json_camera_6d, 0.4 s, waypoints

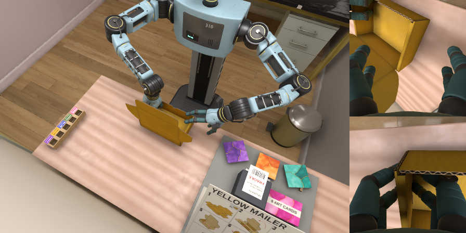R -115 -42 1027, -12 40 91, 85 51 -11, 3, tips 19 -9 130, 19 11 131, -19 12 131, -19 -8 130. L 105 31 888, -59 26 77, 79 40 46, 112, tips 18 67 130, 19 -64 131, -19 -63 131, -19 67 130. Base. Camera 911, 0 -48 -88
{"right": {"position": [-0.115, -0.042, 1.027], "rotation": [0.504, -0.763, 0.405, 0.855, 0.508, -0.107], "gripper": 0.003, "thumb": [0.019, -0.009, 0.130], "index": [0.019, 0.011, 0.131], "middle": [-0.019, 0.012, 0.131], "ring": [-0.019, -0.008, 0.130]}, "left": {"position": [0.105, 0.031, 0.888], "rotation": [0.186, -0.876, 0.444, 0.789, 0.403, 0.464], "gripper": 0.112, "thumb": [0.018, 0.067, 0.130], "index": [0.019, -0.064, 0.131], "middle": [-0.019, -0.063, 0.131], "ring": [-0.019, 0.067, 0.130]}, "base": [0.000, 0.000, 0.000]}

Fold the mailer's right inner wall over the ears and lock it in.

{"right": {"position": [-0.074, -0.020, 1.015], "rotation": [0.576, -0.720, 0.387, 0.808, 0.573, -0.138], "gripper": 0.000, "thumb": [0.019, 0.010, 0.120], "index": [0.019, -0.018, 0.114], "middle": [-0.019, -0.018, 0.113], "ring": [-0.019, 0.020, 0.112]}, "left": {"position": [0.250, 0.031, 0.893], "rotation": [0.050, -0.900, 0.433, 0.932, 0.198, 0.304], "gripper": 0.112, "thumb": [0.018, 0.065, 0.131], "index": [0.019, -0.064, 0.131], "middle": [-0.019, -0.063, 0.131], "ring": [-0.019, 0.065, 0.131]}, "base": [0.000, 0.000, 0.000]}
